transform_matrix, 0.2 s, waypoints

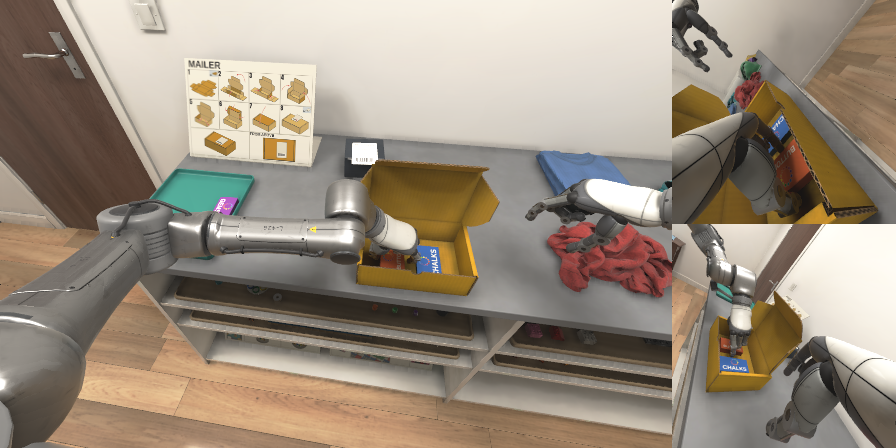R 564 -323 182, 23 20 -95, 58 76 30, 46, tips 12 8 134, 16 93 136, 7 47 80, -11 43 72. L 586 -56 22, 31 1 -95, -3 100 0, 41, tips 12 -11 134, 16 -91 135, 7 -47 80, -11 -44 71. Base. Head 9 46. Camera 135 10 590, 69 10 -72, 15 -99 0
right matrix: -0.783 0.579 0.227 0.564 0.619 0.760 0.197 -0.323 -0.059 0.295 -0.954 0.182; gripper: 0.046; thumb: 0.012 0.008 0.134; index: 0.016 0.093 0.136; middle: 0.007 0.047 0.080; ring: -0.011 0.043 0.072
left matrix: -0.951 -0.028 0.309 0.586 -0.026 1.000 0.008 -0.056 -0.309 -0.001 -0.951 0.022; gripper: 0.041; thumb: 0.012 -0.011 0.134; index: 0.016 -0.091 0.135; middle: 0.007 -0.047 0.080; ring: -0.011 -0.044 0.071
base: 0.000 0.000 0.000
head: 0.149 0.800

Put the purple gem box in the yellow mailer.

right matrix: -0.783 0.578 0.229 0.563 0.619 0.761 0.197 -0.323 -0.060 0.295 -0.953 0.182; thumb: 0.011 0.008 0.134; index: 0.016 0.094 0.136; middle: 0.006 0.047 0.081
left matrix: -0.951 -0.028 0.309 0.573 -0.026 1.000 0.008 -0.055 -0.309 -0.001 -0.951 0.064; gripper: 0.042; thumb: 0.012 -0.010 0.134
